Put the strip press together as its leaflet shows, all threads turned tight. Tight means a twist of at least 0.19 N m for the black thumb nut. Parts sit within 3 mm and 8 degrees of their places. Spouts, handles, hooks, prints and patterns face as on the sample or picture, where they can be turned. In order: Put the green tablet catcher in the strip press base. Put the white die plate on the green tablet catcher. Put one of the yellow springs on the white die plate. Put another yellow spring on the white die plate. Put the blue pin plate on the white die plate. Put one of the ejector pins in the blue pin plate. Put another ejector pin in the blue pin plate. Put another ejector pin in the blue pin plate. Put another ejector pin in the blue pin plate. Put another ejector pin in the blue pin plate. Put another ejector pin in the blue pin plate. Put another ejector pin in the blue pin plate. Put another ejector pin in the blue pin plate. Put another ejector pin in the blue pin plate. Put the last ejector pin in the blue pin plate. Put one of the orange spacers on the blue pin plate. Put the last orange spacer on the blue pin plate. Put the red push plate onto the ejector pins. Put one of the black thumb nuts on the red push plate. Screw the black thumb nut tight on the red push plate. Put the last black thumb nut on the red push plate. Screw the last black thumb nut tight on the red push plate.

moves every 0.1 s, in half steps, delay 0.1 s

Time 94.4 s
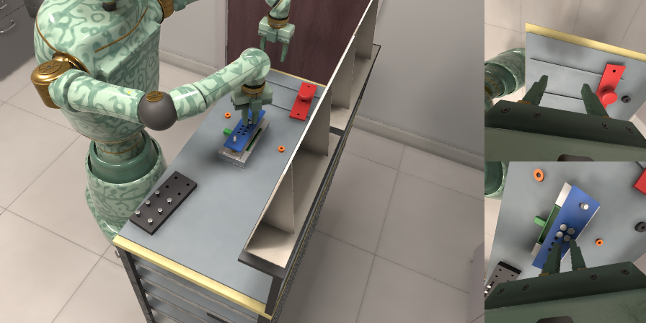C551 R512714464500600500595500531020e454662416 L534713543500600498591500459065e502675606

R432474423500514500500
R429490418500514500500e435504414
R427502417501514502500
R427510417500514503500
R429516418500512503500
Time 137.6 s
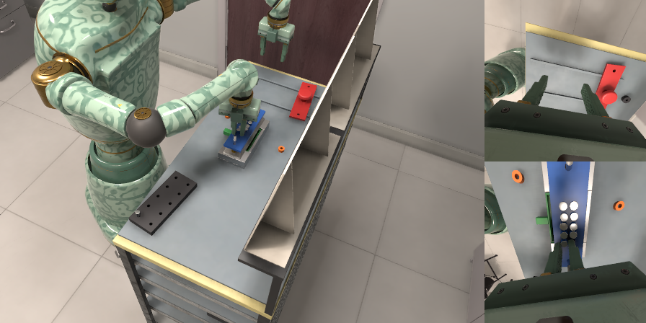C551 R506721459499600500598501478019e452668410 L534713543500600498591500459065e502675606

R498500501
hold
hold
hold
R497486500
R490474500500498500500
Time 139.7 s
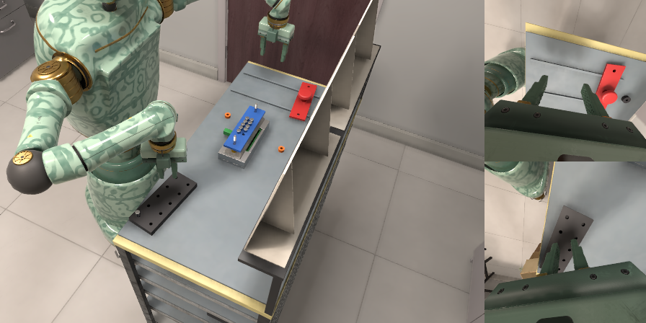C551 R456721411500600501600500510024e390669375 L534712543500600498591500459065e502675606

R441524422500488500500
R446522433500490500500
R455518444498492501500
R467512462498494501500
R479506478498496501500
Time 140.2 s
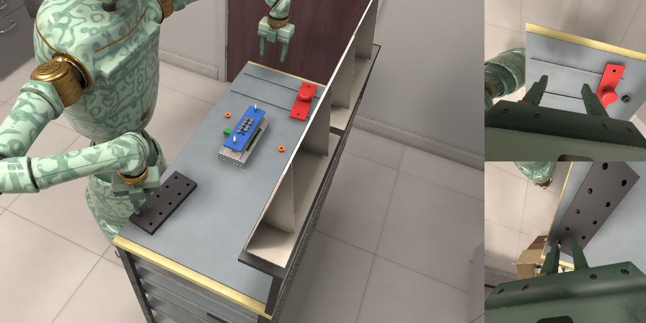C551 R442727393500600501598500519024e370673376 L534712543500600498591500459065e502675606

R490502490
hold
hold
hold
R500508500
R500518500
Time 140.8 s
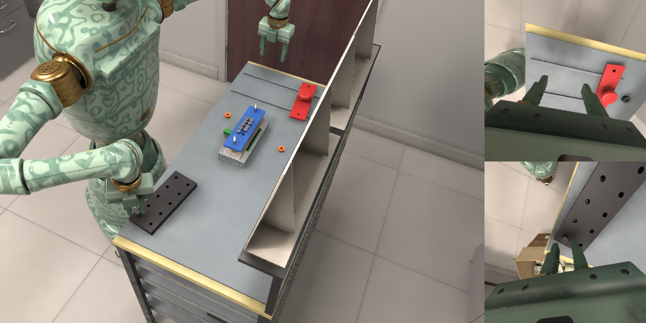C551 R440728391500600500598500521024e369673377 L534712543500600498591500459065e502675606

R498520501
R498518501
R498512501
R500508500
hold
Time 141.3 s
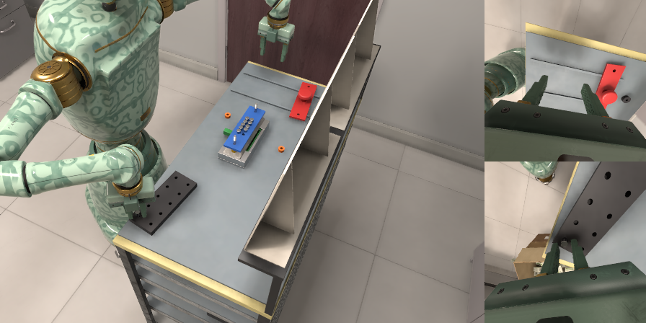C551 R440732391500600500598500521024e369674377 L534712543500600498591500459065e502675606

hold
R498500501500500500486
hold
hold
hold
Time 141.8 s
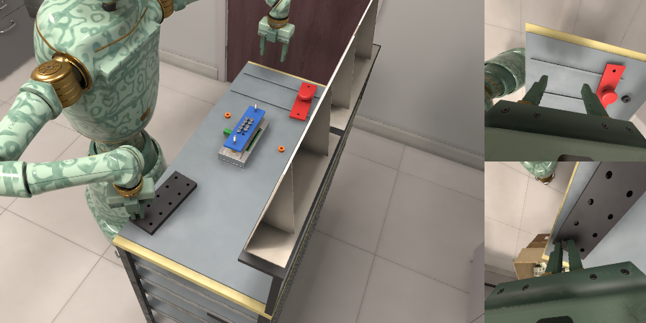C551 R440733391499600500598501521012e369674377 L534712543500600498591500459065e502675606

hold
R500498500500500500497
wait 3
R498484501
R502468499
R521460495
R545458490500498500500
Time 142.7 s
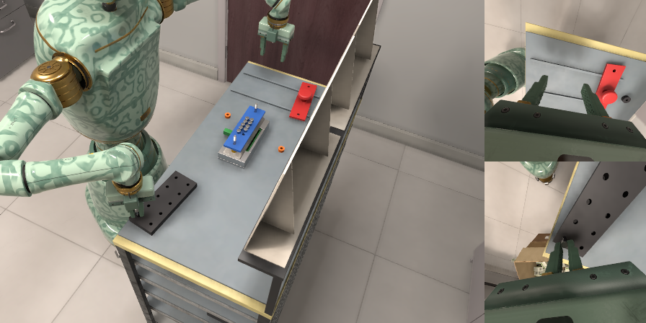C551 R441729391499600500598500520012e371673376 L534712543500600498591500459065e502675606

R569454490500496500500
R587448494
R596450502500496500500e598468498
R599454510e599462507
R598458520499498498500e599470514
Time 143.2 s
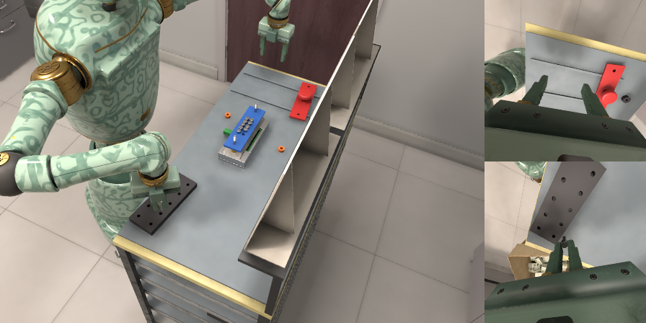C551 R462716390499600501597501524012e394666376 L534713543500600498591500459065e502675606

R598460530499496498500e600476522
R596468537e600480529
R596472544499496498500e596476537
R592478552
R588480560499498498500
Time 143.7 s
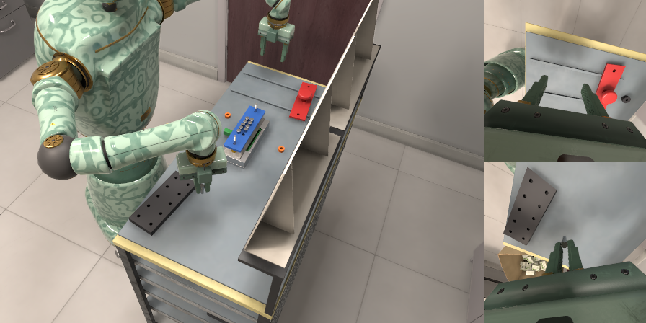C551 R489707400499600500596501526012e421659385 L534713543500600498591500459065e502675606

R583486571500496497500
R576494578500496497500
R565500586499496498500
R555506593
R540512599500498500500
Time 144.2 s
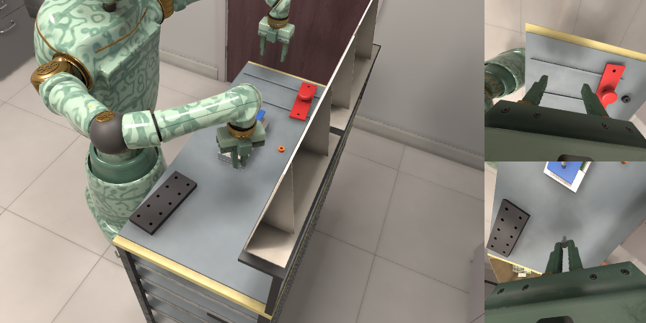C551 R509704421499600500596501529012e442657401 L534712543500600498591500459065e502675606

R525518603502496499500
R509524602
R497528601500496497500
R487526588e522526524
R484522571500498500500
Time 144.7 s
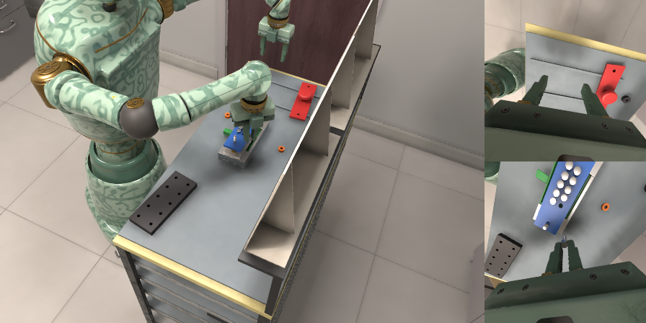C551 R513711448500600500595500532012e451662411 L534713543500600498591500459065e502675606

R485518548
R488512528
R492504513
hold
R498498501
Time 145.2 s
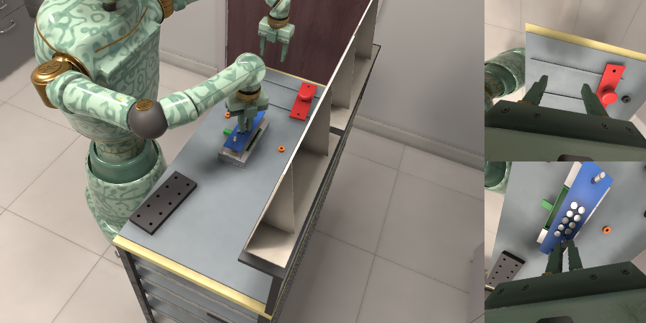C551 R510714457499600500594501533012e453664413 L534713543500600498591500459065e502675606

hold
R500500500
R500504500
R498506501503500500500
R498508501
R499508498
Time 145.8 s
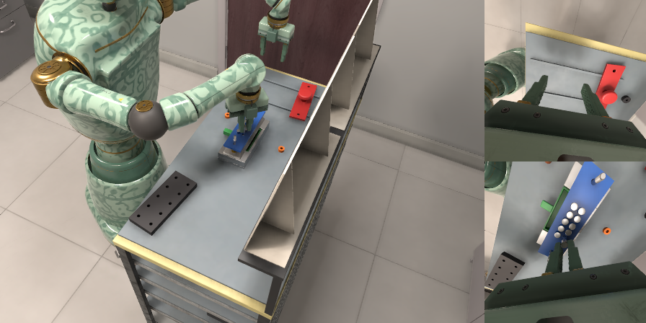C551 R510715458499600501594500533012e453665413 L534713543500600498591500459065e502675606

R497508500
R498510501
R498512501
R498510501
R500510500
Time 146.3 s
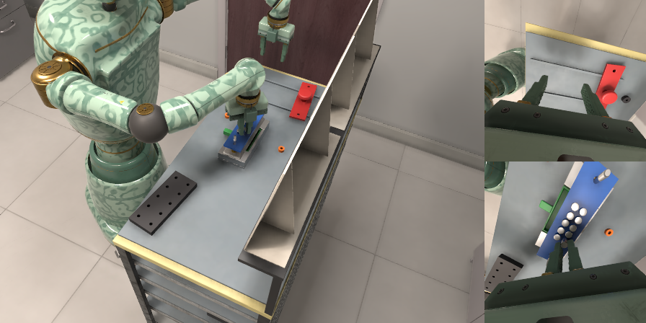C551 R510718458499600501595500533012e453667413 L534713543500600498591500459065e502675606

R500510500
R498510501
R497510500500500500507
R497508500
hold
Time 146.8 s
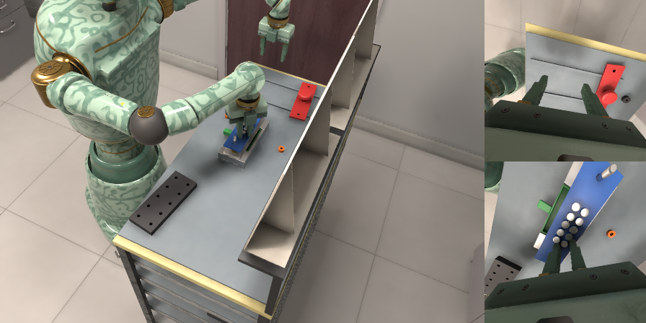C551 R510721457499600501594500533019e453668412 L534713543500600498591500459065e502675606

hold
R500496500
R500486500
R501474502502504499500
R508468501506516495500
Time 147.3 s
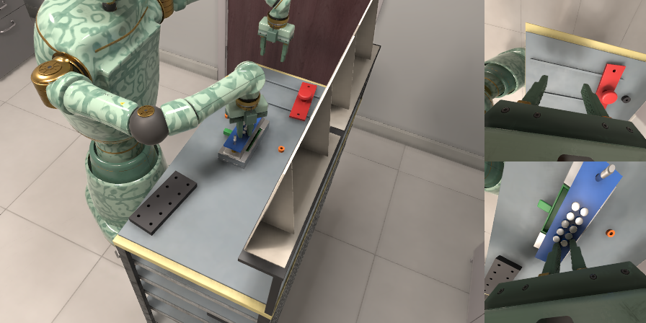C551 R511719458500600502595500532019e453667413 L534713543500600498591500459065e502675606

R519468499510526493519
R529478496513530491500
R538492495515532489500
R541506495516534491500
R541516495517534493500
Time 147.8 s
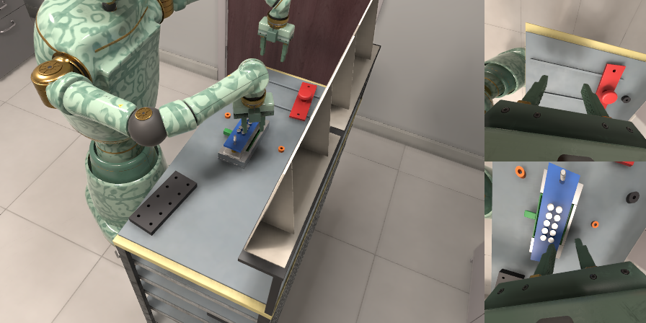C551 R519715457509599513599491503038e453670412 L534713543500600498591500459065e502675606

R536524496518534494500
R535526497518534494500
R534526500518534494500
R533528501518532494500e501546504
R531530502519532496500
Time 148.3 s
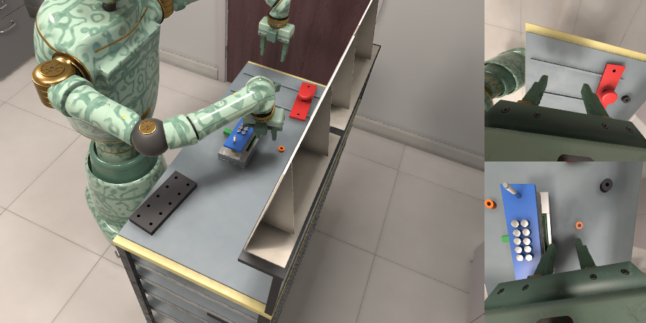C551 R529722456519595525595489470038e453680412 L534712543500600498591499459065e502674606

R531530505520532498500
R531528505520532498500
R529528506522530499500
R526524508519526499500
R521520509516522498500
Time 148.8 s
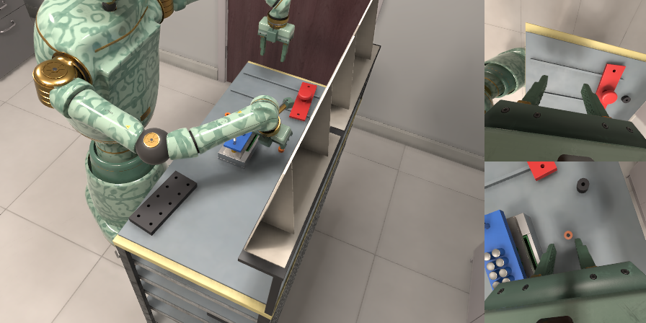C551 R537730458528589536582497443038e453690415 L534713543500600498591500459065e502674606

R515514507512514499500
R508508504507508500500
hold
hold
R500498500500500500500
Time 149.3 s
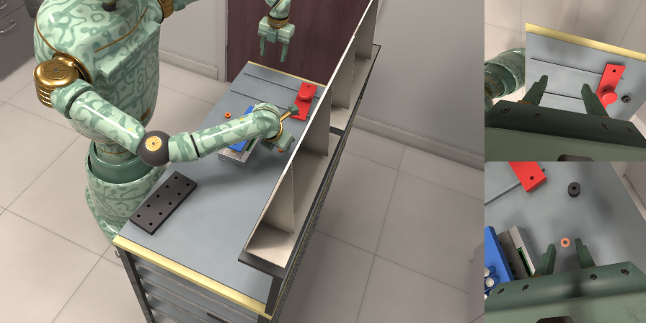C551 R540732459531587539578500437038e453693417 L534712543500600498591500459065e502674606

hold
R498498501
R498500501
R501510504
R505518511
R507522513
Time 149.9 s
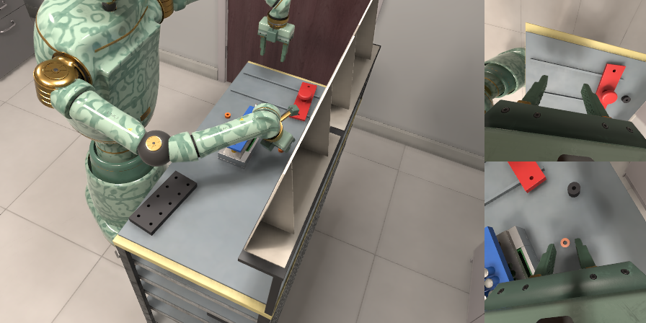C551 R540734460531587539578501437038e454694418 L534712543500600498591500459065e502674606

R507522510
R506516508
R502510506
R500504503
R500500500
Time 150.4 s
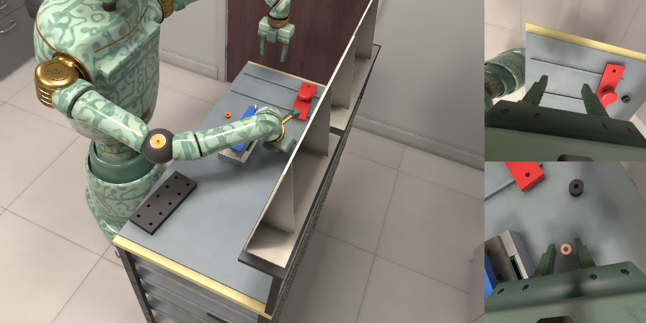C551 R542739462531587539578501437038e455695421 L534713543500600498591500459065e502674606

hold
R500498500500500500478
hold
hold
hold
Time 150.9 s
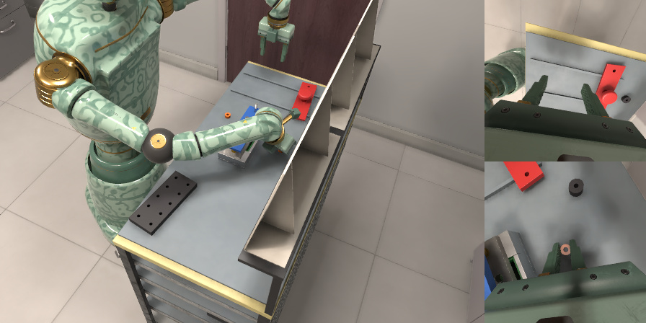C551 R542739462531587539578501437018e455695421 L534713543500600498591500459065e502674606

hold
R498498501500500500497
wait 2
R494484502
R486466505
R473446517
R458432530
R451424538
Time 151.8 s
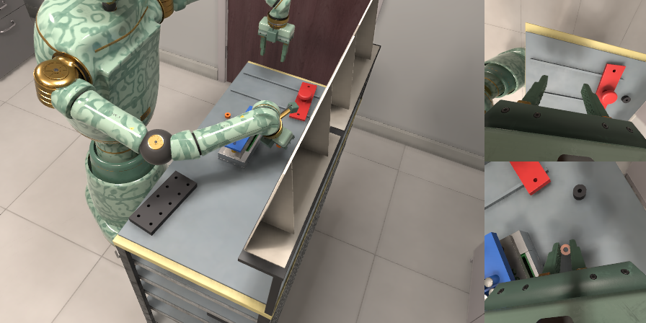C551 R538730465531587539578500437018e453692416 L534713543500600498591500459065e502674606

R447424543e493482480
R446428549
R446436551
R450452546
R455468540
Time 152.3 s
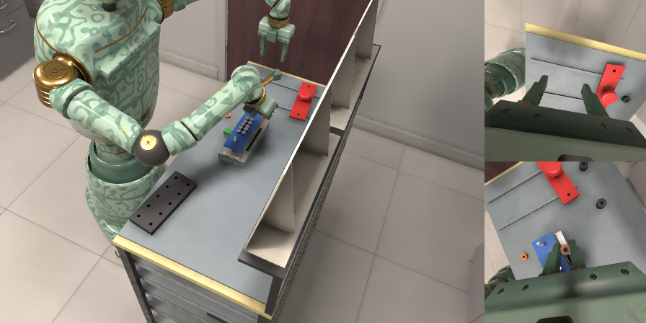C551 R524712477532587539577500437018e452686412 L534712543500600498591500459065e502675606

R468486531
R480498520
R488502511
hold
hold
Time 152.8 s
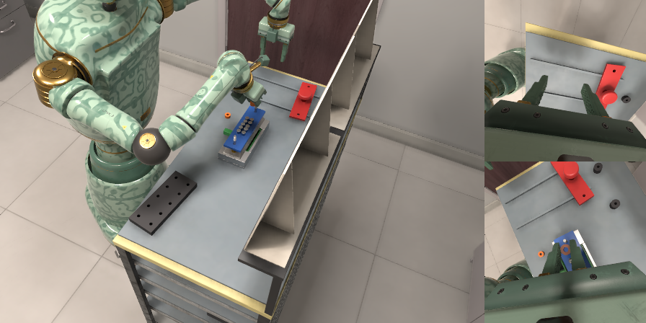C551 R518709482531587539577500437018e452686412 L534713543500600498591500459065e502675606

hold
R501500502
R504500505
R506500508
R507498510
R506498508
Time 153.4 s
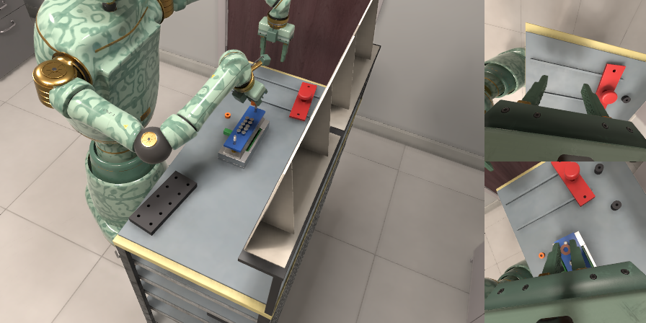C551 R519709484531587539578501437018e453686414 L534713543500600498591500459065e502675606

R504500509
R506502508
R506502508
R504504505
R501506502
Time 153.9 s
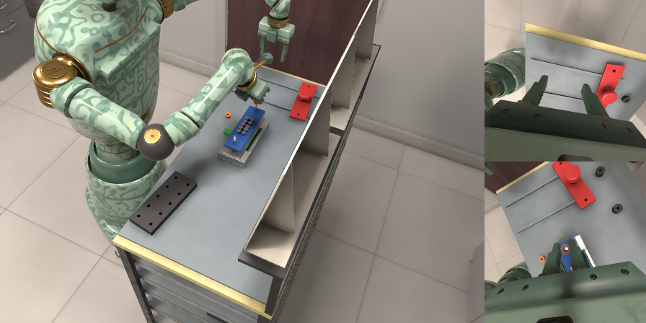C551 R521710486531587539578500437018e454686416 L534713543500600498591500459065e502675606

R498508501
R498508501
R499506498
R499506498
hold
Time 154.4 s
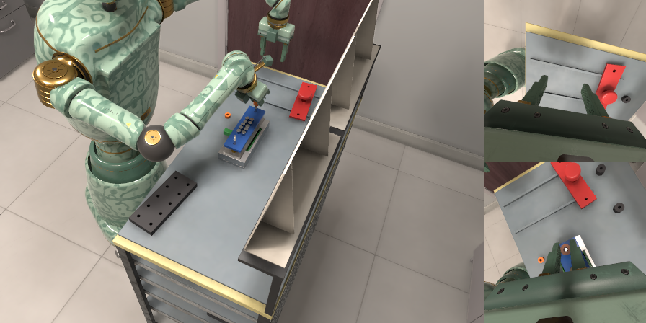C551 R521712486531587539578500437018e454687416 L534712543500600498591500459065e502675606

R498500501
hold
hold
R498512501
R498524501
R499528498
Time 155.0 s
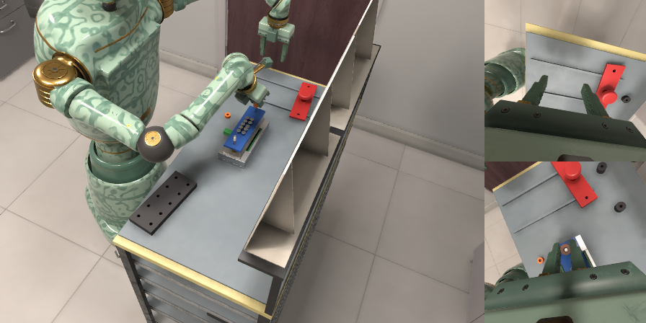C551 R521715486531587539578500437018e454689416 L534713543500600498591500459065e502675606

R499526498
R497522500
R498514501
hold
R500500500500500500512
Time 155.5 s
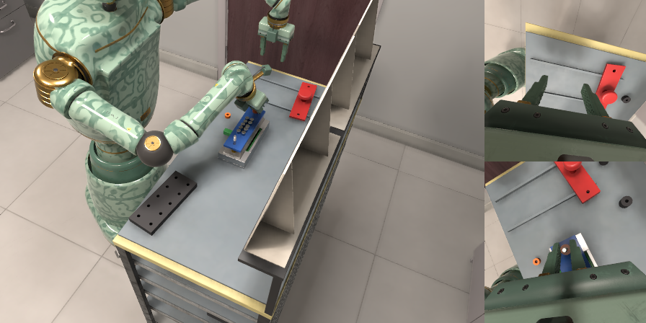C551 R521720486531587539578500437018e453692416 L534713543500600498591500459065e502675606

hold
hold
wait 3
R493482493 L488492487
R484462482 L475488469
R471440464 L457484447
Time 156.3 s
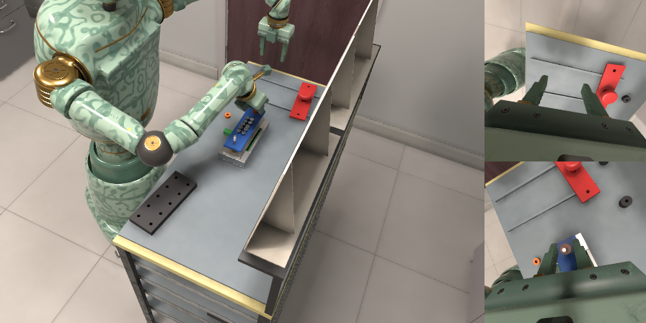C551 R520718485531587539578500437030e452690414 L533712541500600498591500459065e503674605

R460428448 L443484428500500500472
R452428434e466470446 L436488418
R448438424 L433496418e528496440
R446452415498500504500 L433508418e526498434
R446464411493500507500 L434518419e524500431
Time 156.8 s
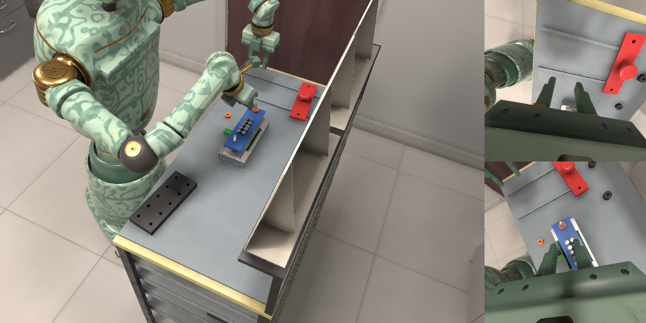C551 R508701468532587539577500437030e442682399 L517710522500600499591500459037e509671590

R442472406488500511500 L437530423e521508430
R440486403485500513500 L440544427e517522428
R440494400483500515500 L448556434e512534432
R440500400482500516500 L453564442499500498500e508542440
R441508397482500516500 L464566457e503546453
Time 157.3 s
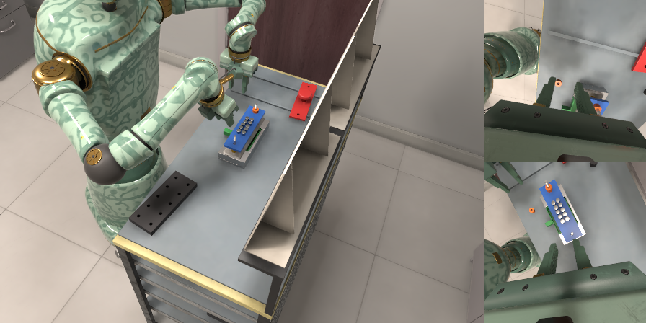C551 R493696442523593528577500437030e426673386 L501721502499600499591500459037e514677571

R442514399482500516500 L474558472e499544468
R443520401482500516500 L484544485
R443526401482498516500 L491528491
R444532402482500516500 L496512495
R448538407483500515500
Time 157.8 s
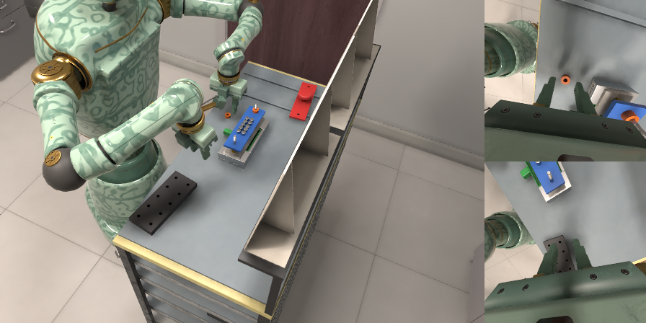C551 R478701415510599512578500437030e409669378 L496733496500600498591500459037e514684566

R457542420485500513500
R465542439485500511500 L500500503
R479536464490500507500
R490526483494500505500
R495514494
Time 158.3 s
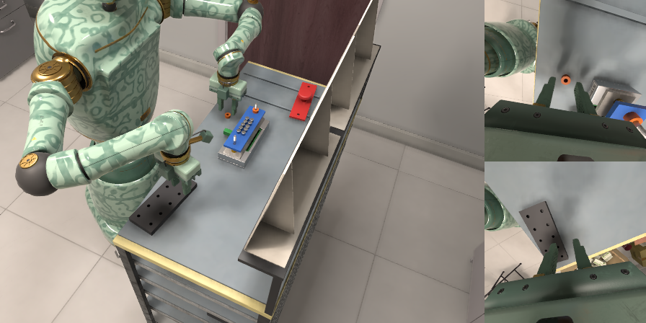C551 R470712398500600501577500437030e401670376 L496733496500600498591499459037e514685566

hold
hold
hold
L500510500
L500520500
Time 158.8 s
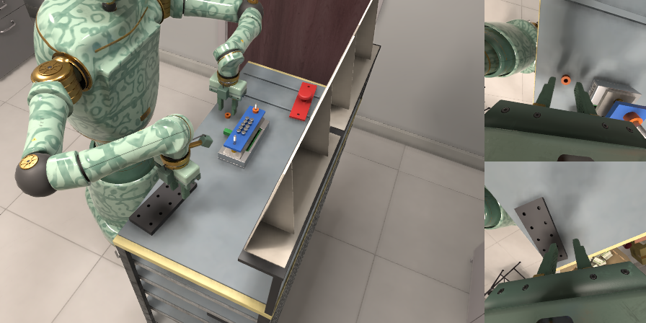C551 R469713398500600500577500437030e401671376 L496734495500600498591499459037e513685566

L500522500
L500520500
L498516501
L498510501
hold
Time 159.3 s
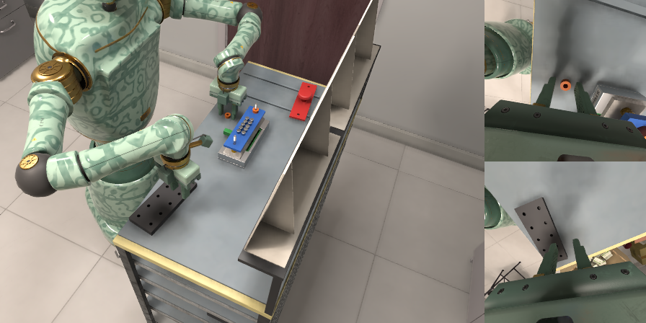C551 R469713398500600500577500437030e401671376 L496739495500600498591500459037e513689567

L500500500
L500500500500500500478
hold
hold
hold
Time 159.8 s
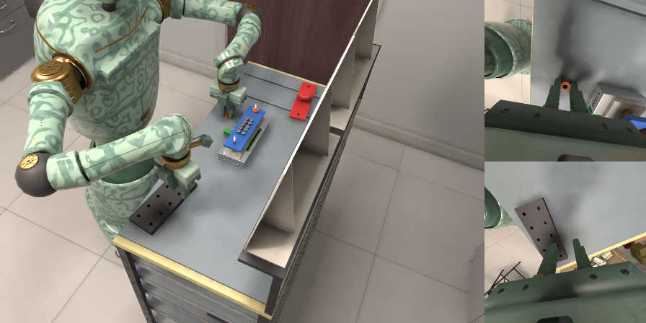C551 R469713398500600500577500437030e401671376 L496739495500600498591500459018e513689567

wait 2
L500484493
L502466482
L504446458
L505434435
L505428422
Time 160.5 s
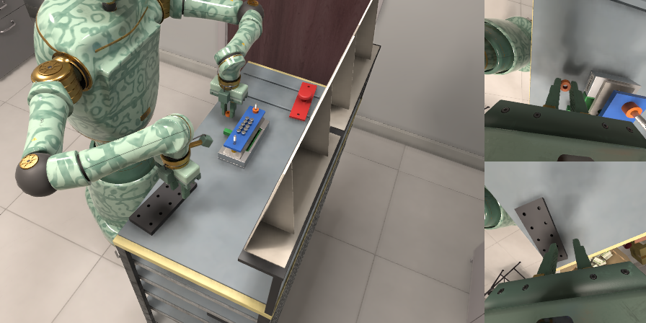C551 R469713398500600500577500437030e401671376 L497729487499600498591500459018e514681557

L507430418
L508432415e483458416
L507436411
L506444406
L509454407
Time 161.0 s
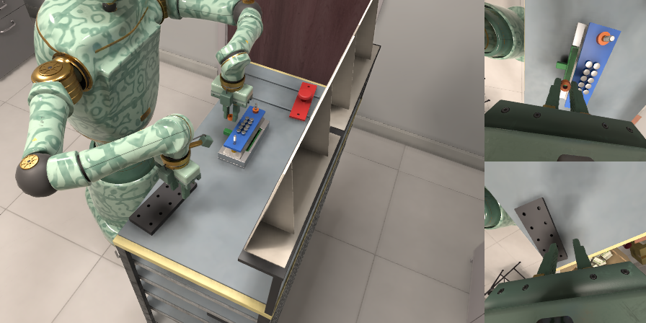C551 R469713398500600500577500437030e401671376 L499712463499600499591501459018e508668534

L508474415
L507492428
L505506449
L502512472
L500510490
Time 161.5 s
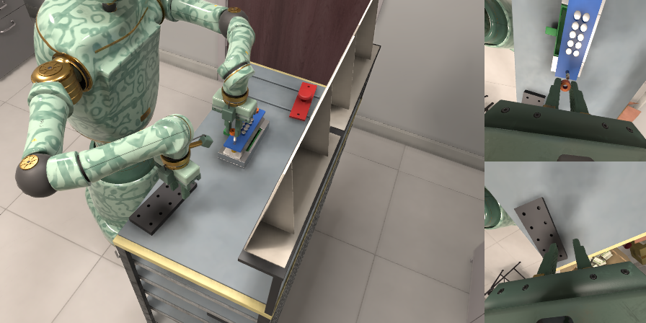C551 R469713398500600500577500437030e401671376 L501710446499600499591501459018e499667518

L502504499
hold
hold
L504500509
L507502517
L506506515
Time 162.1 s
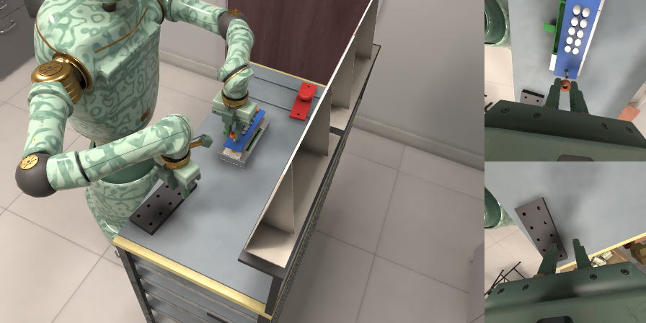C551 R469713398500600500577500437030e401671376 L502710447499600498591500459018e500668519

L503508508
L501508502
L500508503
L500512503
L498518501
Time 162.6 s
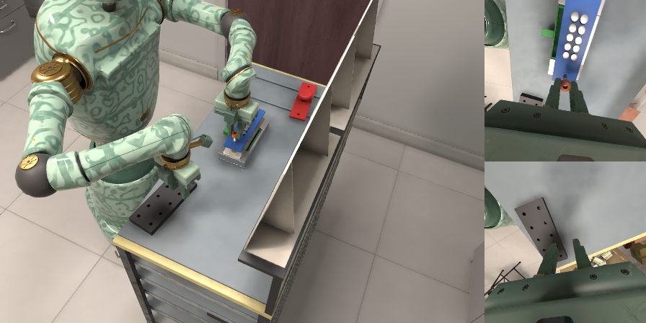C551 R469713398500600500577500437030e401671376 L502713448499600498591500459018e501670521

L498530501
L500536500
L500530500
L498520501
L498510501
